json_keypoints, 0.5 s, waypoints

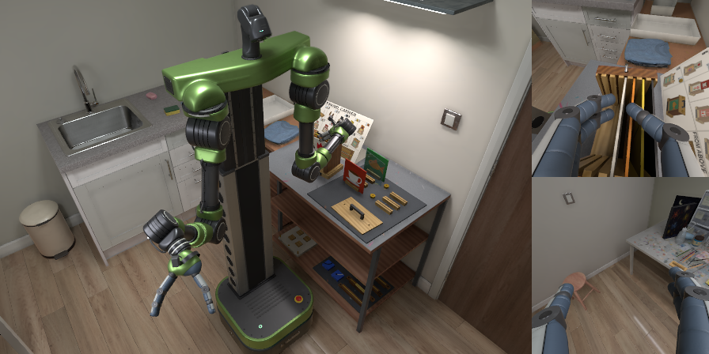R 472 -558 458, 71 -50 -50, -57 -82 0, 126, tips 0 -75 146, 12 74 147, -12 74 147. L -179 569 203, -74 -22 -64, -22 97 -8, 15, tips 0 17 146, 12 -15 147, -12 -15 147. Base. Camera 1058 -683 1331, -64 45 -63, 60 80 -4
{"right": {"points": [387.3, -498.4, 517.9, 514.2, -498.0, 457.6, 430.4, -617.7, 457.6], "thumb": [0.0, -74.9, 145.6], "index": [11.5, 73.7, 146.7], "middle": [-11.5, 73.6, 146.7]}, "left": {"points": [-89.9, 595.3, 280.0, -182.3, 586.0, 202.0, -174.7, 552.2, 204.8], "thumb": [0.0, 16.6, 145.7], "index": [11.5, -15.2, 146.6], "middle": [-11.5, -15.2, 146.5]}, "base": [0.0, 0.0, 0.000]}

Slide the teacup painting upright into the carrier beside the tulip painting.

{"right": {"points": [387.3, -498.5, 517.8, 514.3, -498.1, 457.6, 430.5, -617.8, 457.5]}, "left": {"points": [-79.2, 598.7, 331.3, -172.3, 597.8, 253.3, -166.7, 560.6, 256.1], "thumb": [0.0, 18.0, 145.7], "index": [11.5, -17.2, 146.6], "middle": [-11.5, -17.2, 146.5]}}
